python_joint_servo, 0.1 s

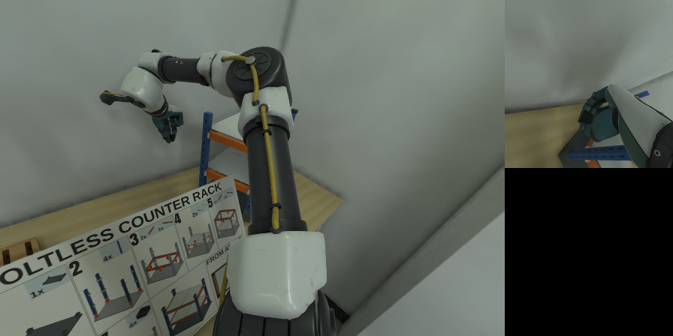R joints -13 127 68 -96 66 -113, 479 -656 232, -13 -21 -97, 30 -94 16, 22, tips 15 28 124, 24 65 125, 6 65 125, -10 41 59, -21 38 54. Torso joints 185. Base. Head -76 29. Camera 114 -94 555, 10 -84 -53, -95 -24 19
arm.servo_j([-0.224, 2.210, 1.195, -1.677, 1.146, -1.970])
arm.gripper.move(0.022)
arm.move_thumb(0.015, 0.028, 0.124)
arm.move_index(0.024, 0.065, 0.125)
arm.move_middle(0.006, 0.065, 0.125)
arm.move_ring(-0.010, 0.041, 0.059)
arm.move_little(-0.021, 0.038, 0.054)
torso.move(0.185)
base.move(0.000, 0.000, 0.000)
head.move(-1.334, 0.513)

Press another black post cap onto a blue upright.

arm.servo_j([-0.171, 2.292, 1.178, -1.692, 1.292, -1.952])
arm.gripper.move(0.007)
arm.move_thumb(0.017, 0.049, 0.117)
arm.move_index(0.022, 0.055, 0.123)
arm.move_middle(0.006, 0.057, 0.122)
arm.move_ring(-0.010, 0.040, 0.058)
arm.move_little(-0.020, 0.038, 0.054)
